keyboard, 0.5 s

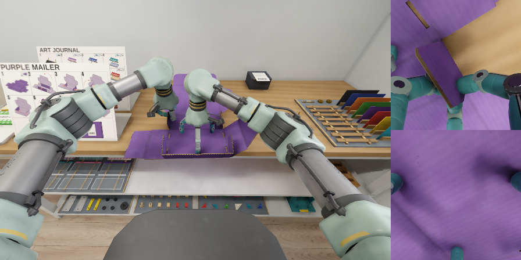R 8 458 454, 0 100 0, -86 0 -51, 131, tips 0 -73 147, 65 37 146, -62 38 147. L -113 417 542, -2 96 29, -100 -2 -2, 0, tips 0 9 133, 4 -5 132, -7 -5 132. Base. Head 0 43. Camera 474, 0 68 73, 100 0 0

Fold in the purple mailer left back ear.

R> x15 index -1 0 0 middle -1 -1 0 L> s33 i8 l1 z4
